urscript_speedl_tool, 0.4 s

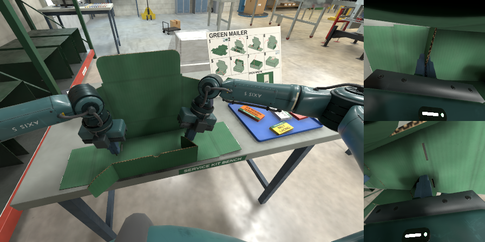R 17 419 362, -31 94 -17, 93 33 18, 0. L -217 415 327, 0 99 12, 100 -1 8, 2. Base. Camera 1248, 0 66 75, 100 0 0

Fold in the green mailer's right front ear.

speedl(in_tool([-0.082, -0.092, 0.043, 0.00, -0.07, -0.04]), a=5) # right
rq_move(255) # right
speedl(in_tool([0.000, 0.000, 0.000, 0.00, 0.00, 0.00]), a=5) # left
rq_move(248) # left
set_base([0.000, 0.000, 0.000])
